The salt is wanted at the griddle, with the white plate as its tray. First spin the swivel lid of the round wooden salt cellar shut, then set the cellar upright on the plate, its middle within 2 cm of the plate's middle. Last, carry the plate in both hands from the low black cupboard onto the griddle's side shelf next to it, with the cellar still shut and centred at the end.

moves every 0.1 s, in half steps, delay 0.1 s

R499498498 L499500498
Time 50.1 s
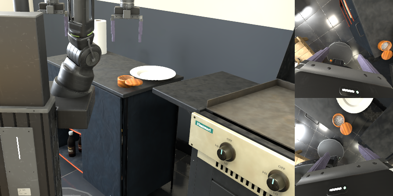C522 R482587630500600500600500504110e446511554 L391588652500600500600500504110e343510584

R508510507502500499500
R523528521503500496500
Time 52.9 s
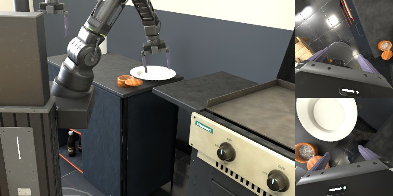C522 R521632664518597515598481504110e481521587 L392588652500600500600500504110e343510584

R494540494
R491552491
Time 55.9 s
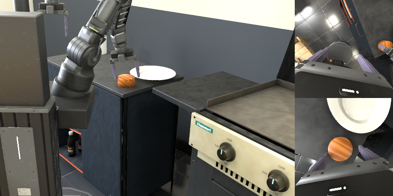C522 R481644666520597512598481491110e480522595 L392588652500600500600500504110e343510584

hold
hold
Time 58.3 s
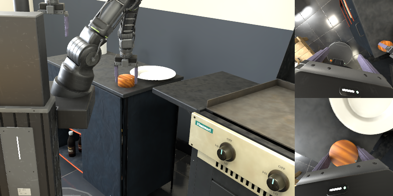C522 R480652669501599514600500491091e486527598 L392588652500600500600500504110e343510584

R521438522500512500500
R534434536500518500500
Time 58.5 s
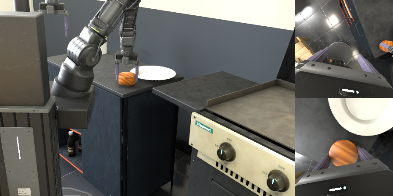C522 R481647671501599514599500488091e484526596 L392588652500600500600500504110e343510584

R548452554502524499500
R557476567502530499500
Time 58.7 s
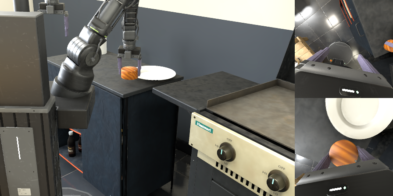C522 R485640675502599513598501482090e484525596 L392588652500600500600500504110e343510584

R565492572500534500500
R567498572501534497500
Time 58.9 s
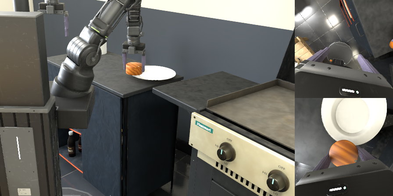C522 R491637682503599513596501471090e486528600 L392588652500600500600500504110e343510584

R566500571501534497500e521556555
R564500570502534499500
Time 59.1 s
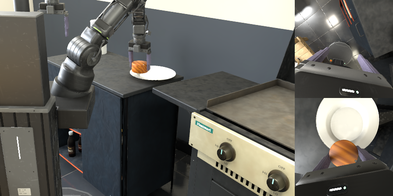C522 R497638688504599512592501461090e488534606 L392588652500600500600500504110e343510583

R559508566502530499500
R553514560504526498500
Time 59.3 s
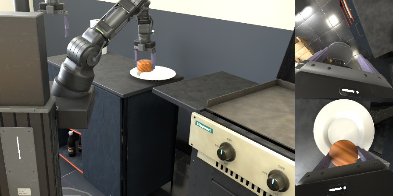C522 R506638698506599511584500446090e490541613 L392588652500600500600500504110e343510583

R540520544503520496500
R527520528501514497500
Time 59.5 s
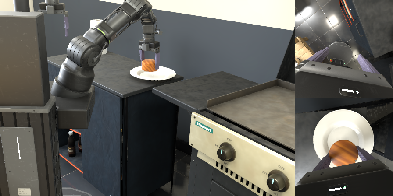C522 R511640704507599510580500440090e491548619 L392588652500600500600500504110e343510583

R512512514502508499500
hold
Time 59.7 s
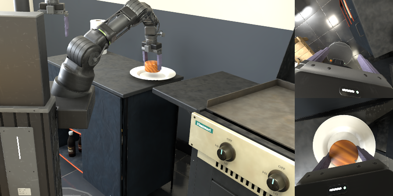C522 R516643709509599509575500433090e490553623 L392588652500600500600500504110e343510583

hold
hold
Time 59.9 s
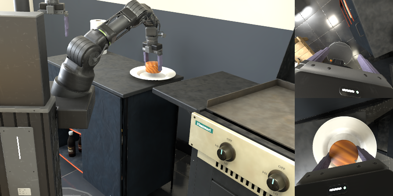C522 R516644710509599510574500432090e490553623 L392588652500600500600500504110e343510583

R499496498
hold
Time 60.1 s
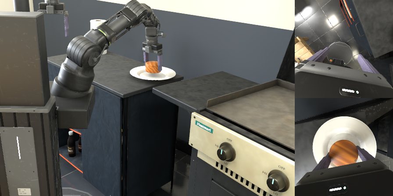C522 R516644709509599510574500432090e490553623 L392588652500600500600500504110e343510583

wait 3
R499494498
hold
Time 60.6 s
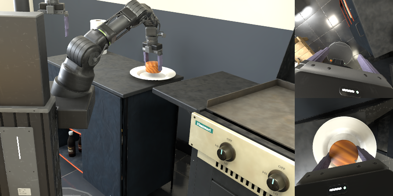C522 R516644709509599510574500433090e490553623 L392588652500600500600500504110e343510583

R497496499
hold
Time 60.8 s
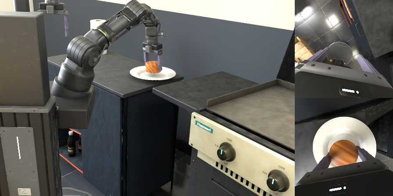C522 R516643709509599510574500433090e490553623 L392588652500600500600500504110e343510583

hold
R496514497
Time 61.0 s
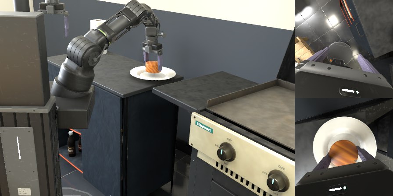C522 R516643710509599510574500433090e490553623 L392588652500600500600500504110e343510583

R495530496
R496532497
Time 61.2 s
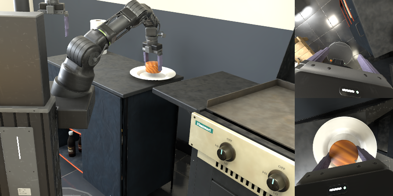C522 R516645710509599510574500433090e490554623 L392588652500600500600500504110e343510583

R497522499500500500519
R498508496
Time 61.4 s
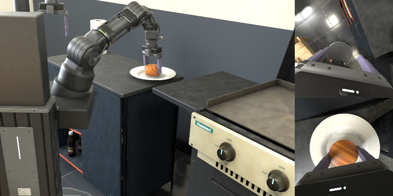C522 R516648709509599510574500433090e491555624 L392588652500600500600500504110e343510583

R498500496
hold
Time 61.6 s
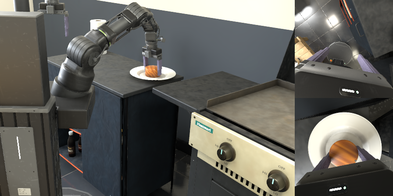C522 R516650709509599510574500433094e491556624 L392588652500600500600500504110e343510583

R497498499
hold
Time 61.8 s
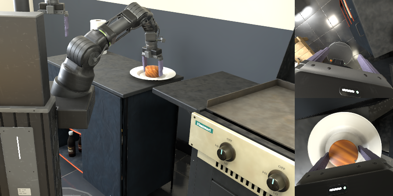C522 R516651709509599510574500433109e491556624 L392588652500600500600500504110e343510583

hold
hold
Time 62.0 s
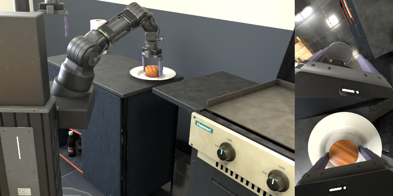C522 R516651710509599510574500433109e491556624 L392588652500600500600500504110e343510583

R498476496 L516510509503500494460
R497450495502500499460 L539524524505498488460
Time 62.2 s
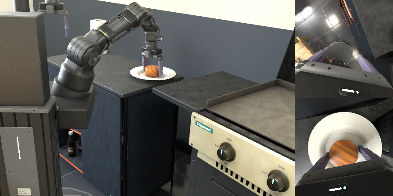C522 R516650709509599510574500433109e491556624 L392589653501600500600499504110e343510583

R501434490505498502460 L554536536506498483460
R510434485507498505460 L567542543509498479500
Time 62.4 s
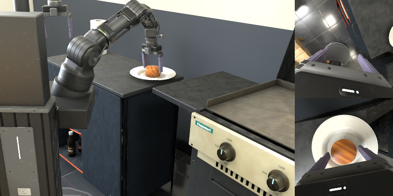C522 R515644709509599511574501433109e490553623 L398592656506600502600494505110e345511585

R528456476516498512500 L574546548510498476460
R544480471523494517460 L578548551512498475460
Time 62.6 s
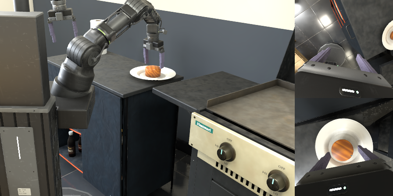C522 R517637707506599516575506434100e491548619 L406597661514599505599486505095e349512588

R551492468527494520460e549496432 L579550552513496474460
R551492468529494519460e549506432 L579550552511496474460
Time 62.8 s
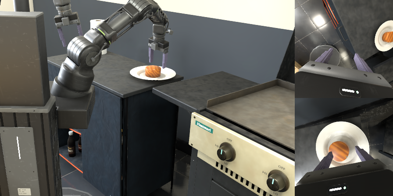C522 R523636704499597525575517436082e495546612 L415603667522597509597477505077e353513592

R549494468529494519460 L578548551511496474460
R548500471527496520460 L576546552513498474460
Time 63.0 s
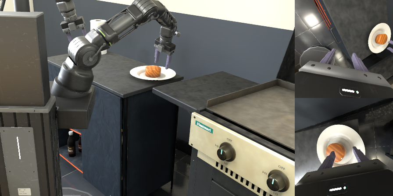C522 R529635700491593535575529441064e501546604 L423609673531594512595468506059e357516597

R547508469526496518465 L579546552513498474466
R545514470525494516500 L579548552511496474500
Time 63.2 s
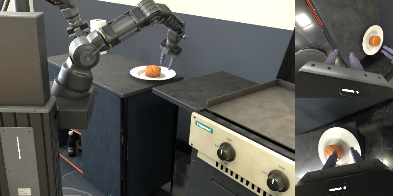C522 R534636697484588544573540445046e505549598 L432614679539591517591460505041e360519602

R543520474525494516500 L577546553511496474500
R538524474524496514500 L576546552511498474500
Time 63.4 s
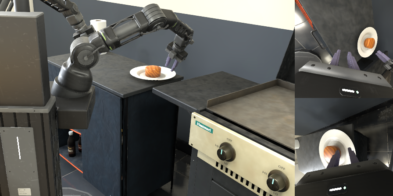C522 R540638694478583552572550451028e510553593 L441620685547586520587451505023e363523608

R530522476518498513500 L578546551511498474500
R523516483514498508500 L578544551512496473500
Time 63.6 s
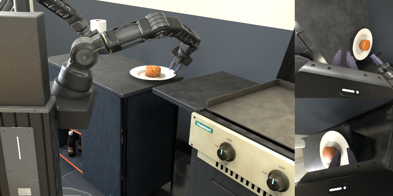C522 R544641692473577558569557457024e514560588 L450626691554581523582443504020e365529615

R511508491507498505500 L576544552513496474500
L575544552512496475500
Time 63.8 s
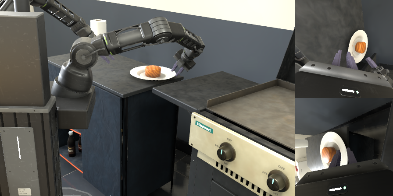C522 R546643691471574561568561459024e516564586 L457630695560576526578438503020e367536622

L573540549510498476500
R498498496 L567536543510498476500
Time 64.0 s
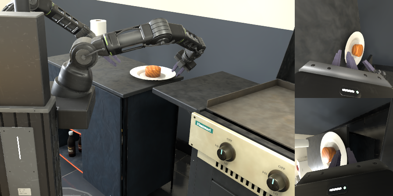C522 R547643690470573561568562460024e516566586 L467637702567568530571430501020e368546629

L553528535509498479500
L535520526507498484500
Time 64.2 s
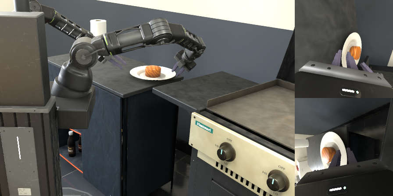C522 R547643690470573561568562460024e516566586 L475641707572561533565424499020e369556634

L517508514
L505498504
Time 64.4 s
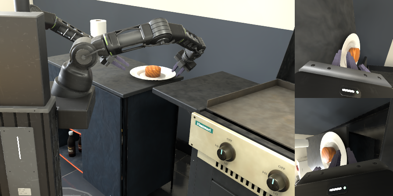C522 R547643690470573561568562460024e516566586 L478643709574558534562421498020e369564637

hold
hold
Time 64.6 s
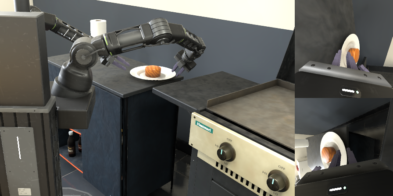C522 R547643690470573561568562460024e516566586 L478643710574557535561421498020e369565638

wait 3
L498498496
L497496495
hold
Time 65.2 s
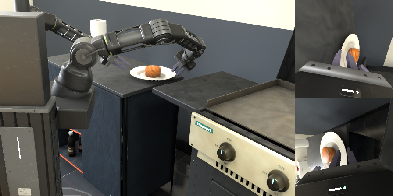C522 R547643690470573561568562460024e516566586 L478643710575557535561421497020e369565638

hold
hold
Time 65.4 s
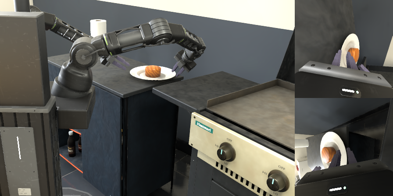C522 R547643690470573561568562460024e516566586 L478643709575557535561421497020e369565638

R489512504 L507516501
R478526510 L516532500
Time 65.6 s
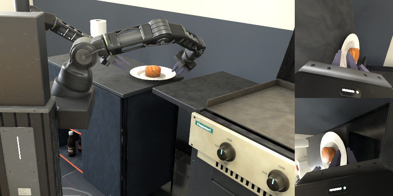C522 R546643690470573561568562460024e516566586 L478643710575557535561421497020e369565638

R475528514 L522530499500498500500
R479520512 L525518500
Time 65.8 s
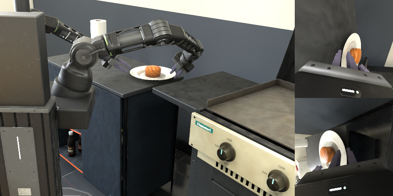C522 R544647692470573561568562460024e516567587 L481647710574557535561421498020e371569638

R478514510 L524512498
R480510509 L520506498
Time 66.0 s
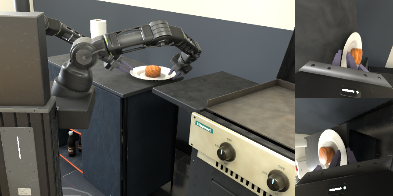C522 R542649693470573561568562460024e516567587 L484649710574557535562421498020e374572637

R489504504 L511502496
hold
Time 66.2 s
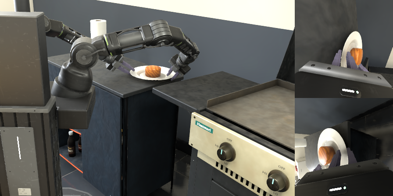C522 R540651694470573561568562460024e516568588 L486650710574557535561421498020e377573636

hold
R496496497500500500475 L497496499500500500480
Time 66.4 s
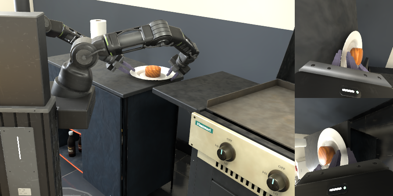C522 R540651694470573561568562460024e516568588 L486650710574557535561421498020e378574636

hold
hold
